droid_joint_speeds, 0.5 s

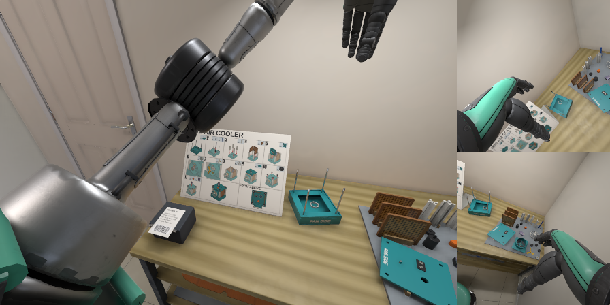R joints 20 78 23 106 93 -93 16, 409 -407 403, -3 21 -98, 100 9 -1, 96, tips 15 -12 123, 21 106 124, 4 106 125, -13 107 122, -28 104 102. L joints 114 8 -52 53 54 -106 33, 580 69 567, 1 0 -100, -100 0 -1, 96, tips 15 12 123, 21 -106 124, 4 -106 125, -13 -107 122, -28 -104 102. Torso joints 311. Base. Head 36 26. Camera 103 53 575, 71 52 -48, 58 -81 -4

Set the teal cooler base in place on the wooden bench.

[0.78, -0.45, -0.97, -0.05, -0.07, 0.11, -0.12, 0.00, 0.000, 0.000, 0.000, 0.000, 0.000, 0.000, 0.000, 0.000, 0.000, 0.000, 0.000, 0.000, 0.000, 0.000, 0.000, -0.01, 0.00, 0.00, 0.01, 0.00, 0.00, 0.00, 0.00, 0.000, 0.000, 0.000, 0.000, 0.000, 0.000, 0.000, 0.000, 0.000, 0.000, 0.000, 0.000, 0.000, 0.000, 0.000, 0.003, 0.000, 0.000, 0.000, 0.00, 0.00]
